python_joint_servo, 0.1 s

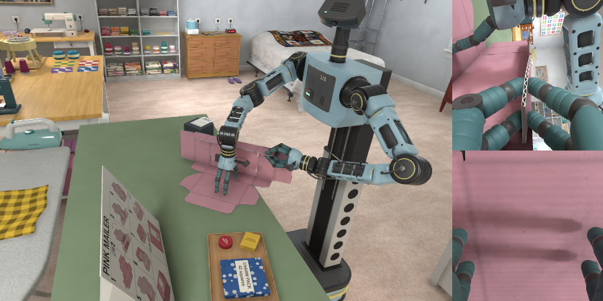R joints 64 -3 -83 53 64 -81 6, 502 39 886, 0 0 -100, 64 77 0, 112, tips 18 -65 132, 19 64 131, -19 64 131, -19 -64 132. L joints -5 66 -61 132 71 29 129, 330 61 1015, 67 -74 -1, -7 -8 99, 0, tips 19 5 131, 19 -7 131, -19 -8 130, -19 5 130. Torso joints 799. Base. Camera 874 1073 1655, -29 -82 -49, -95 31 4
right.servo_j([1.114, -0.045, -1.456, 0.932, 1.125, -1.406, 0.111])
right.gripper.move(0.112)
right.move_thumb(0.018, -0.065, 0.132)
right.move_index(0.019, 0.064, 0.131)
right.move_middle(-0.019, 0.064, 0.131)
right.move_ring(-0.019, -0.064, 0.132)
left.servo_j([-0.091, 1.150, -1.061, 2.295, 1.245, 0.506, 2.257])
left.gripper.move(0.000)
left.move_thumb(0.019, 0.005, 0.131)
left.move_index(0.019, -0.007, 0.131)
left.move_middle(-0.019, -0.008, 0.130)
left.move_ring(-0.019, 0.005, 0.130)
torso.move(0.799)
base.move(0.000, 0.000, 0.000)

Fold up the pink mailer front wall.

right.servo_j([1.248, -0.088, -1.414, 0.917, 1.206, -1.519, 0.112])
right.gripper.move(0.111)
right.move_thumb(0.018, -0.066, 0.132)
right.move_index(0.019, 0.065, 0.131)
right.move_middle(-0.019, 0.066, 0.131)
right.move_ring(-0.019, -0.065, 0.132)
left.servo_j([-0.090, 1.153, -1.058, 2.301, 1.251, 0.500, 2.256])
left.move_thumb(0.019, -0.020, 0.114)
left.move_index(0.019, 0.028, 0.104)
left.move_middle(-0.019, 0.027, 0.105)
left.move_ring(-0.019, -0.025, 0.108)
torso.move(0.797)
